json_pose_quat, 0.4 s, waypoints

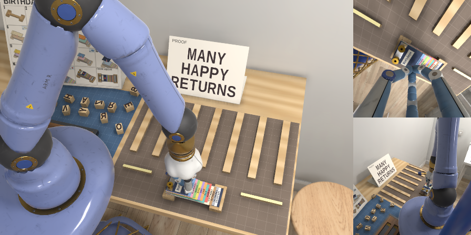R 278 -227 78, 0 0 -100, 34 -94 0, 0, tips 0 -7 147, 7 4 147, -8 5 147. Base. Camera -47 -514 896, 46 42 -78, 60 -80 -7
{"arm": {"position": [0.278, -0.227, 0.078], "rotation": [0.000, -0.985, -0.171, 0.001], "gripper": 0.000, "thumb": [0.000, -0.007, 0.147], "index": [0.007, 0.004, 0.147], "middle": [-0.008, 0.005, 0.147]}, "base": [0.000, 0.000, 0.000]}

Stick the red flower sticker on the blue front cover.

{"arm": {"position": [0.289, -0.225, 0.068], "thumb": [0.000, -0.001, 0.144], "index": [-0.001, -0.001, 0.142], "middle": [0.000, 0.001, 0.143]}}
